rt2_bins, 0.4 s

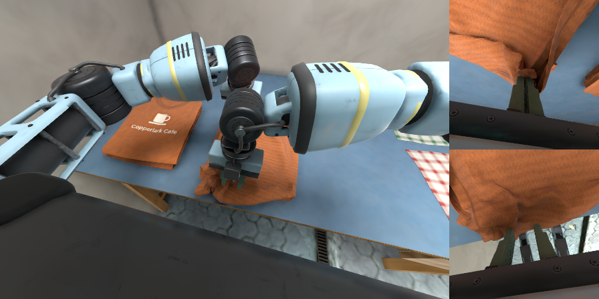R 363 39 874, -15 1 -99, -1 -100 -1, 33. L 633 69 909, 43 0 -90, 0 100 0, 3. Base. Head 14 54. Camera 201 18 1251, 56 14 -81, 25 -97 0

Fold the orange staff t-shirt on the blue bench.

0 127 121 101 128 128 128 180 128 128 128 128 128 128 253 128 128 128 128 128
